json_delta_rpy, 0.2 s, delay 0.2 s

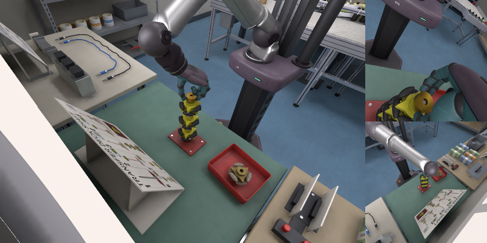R 520 61 249, 0 0 -100, -94 35 0, 34, tips 15 21 124, 23 70 126, 6 71 126, -10 40 66, -22 39 59. Camera 852 410 655, -44 -51 -74, -79 61 4

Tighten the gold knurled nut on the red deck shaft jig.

{"arm": {"position": {"x": -0.3, "y": 0.3, "z": 0.3}, "rotation": {"roll": 0.0, "pitch": 0.0, "yaw": -0.4}, "grip": 0.15, "thumb": {"thumb_x": 1.0, "thumb_y": 4.0, "thumb_z": -0.8}, "index": {"index_x": 0.0, "index_y": -1.6, "index_z": 0.1}, "middle": {"middle_x": 0.0, "middle_y": -1.6, "middle_z": 0.1}}}
